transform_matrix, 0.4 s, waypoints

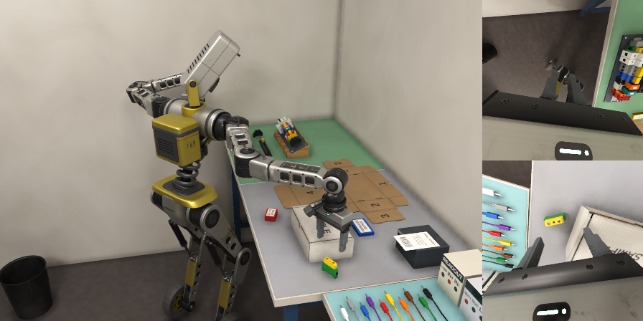R -101 -730 110, 1 0 -100, 21 98 0, 78. L 309 303 174, 0 0 -100, 55 -84 0, 21. Base. Camera -1045 -1226 896, 67 60 -44, 66 -75 -4
right matrix: -0.979 0.206 0.006 -0.101 0.206 0.979 0.002 -0.730 -0.005 0.003 -1.000 0.110; gripper: 0.078
left matrix: 0.837 0.547 -0.003 0.309 0.547 -0.837 -0.002 0.303 -0.004 0.000 -1.000 0.174; gripper: 0.021
base: 0.000 0.000 0.000

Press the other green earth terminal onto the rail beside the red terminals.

right matrix: -0.977 0.212 0.002 -0.127 0.212 0.977 0.001 -0.742 -0.001 0.001 -1.000 0.107
left matrix: 0.837 0.547 -0.004 0.309 0.547 -0.837 -0.001 0.303 -0.004 -0.001 -1.000 0.174
